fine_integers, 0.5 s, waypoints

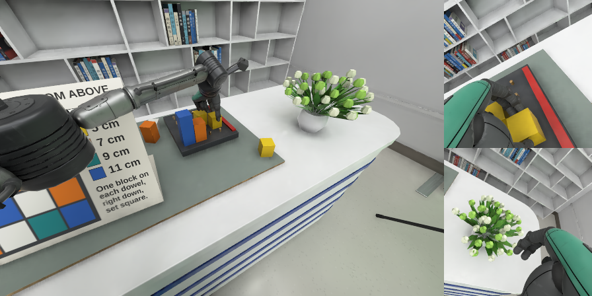R 579 -468 402, -1 1 -100, 98 20 -1, 63, tips 15 8 125, 24 86 126, 6 85 125, -10 40 66, -21 39 59. L 770 29 85, 10 -17 -98, -87 -49 0, 40, tips 15 -19 124, 24 -74 126, 7 -74 126, -10 -43 56, -22 -41 51. Base. Head 0 22. Camera 245 0 386, 75 0 -66, 0 -100 0
57904,-46772,40231,-19808,-24212,38,6273,1497,777,12472,2364,8569,12557,603,8531,12531,-1006,3984,6586,-2147,3928,5949,77014,2866,8545,26187,-15231,2693,3961,1512,-1917,12425,2370,-7371,12556,655,-7386,12554,-1026,-4264,5598,-2169,-4136,5106,0,0,0,-2,3759

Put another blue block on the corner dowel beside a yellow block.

57903,-46767,40249,-19809,-24214,37,6293,1504,759,12471,2374,8532,12554,601,8546,12534,-1015,4019,6499,-2079,3933,5893,76125,5926,14106,26186,-15233,2704,6264,1507,-751,12427,2370,-8530,12558,663,-8570,12556,-1024,-4058,6358,-2076,-3938,5745,-11,0,-1,-6,3761
